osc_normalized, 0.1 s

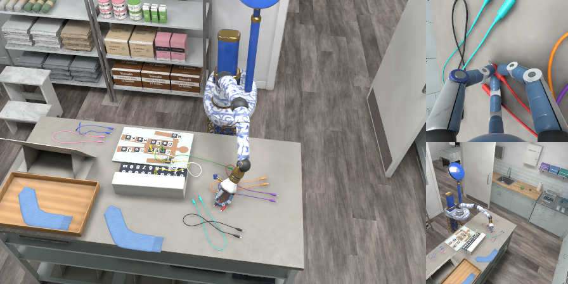R 789 38 14, 52 -46 -72, -54 48 -69, 8, tips 0 -11 145, 11 3 145, -12 3 145. Base. Camera 1872 105 1796, -64 -6 -76, -11 99 1

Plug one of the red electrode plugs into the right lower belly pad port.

[-0.001, -0.001, 0.013, 0.000, 0.000, 0.000, 1.00, 0.000, 0.000, 0.000, -0.013, -0.008, -0.003, 0.011, -0.008, -0.002, 0.000, 0.000, 0.000]
